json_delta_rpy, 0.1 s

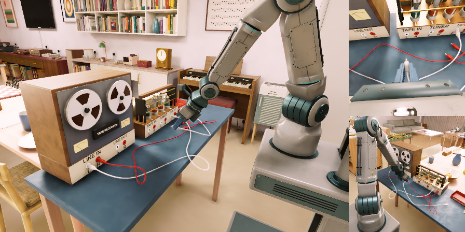R 498 127 903, 56 1 -83, 1 -100 0, 11. Base. Camera 138 806 1264, 45 -81 -38, -87 -49 3

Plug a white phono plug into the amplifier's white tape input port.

{"arm": {"position": {"x": 20.7, "y": -2.4, "z": -9.7}, "grip": 0.00}}
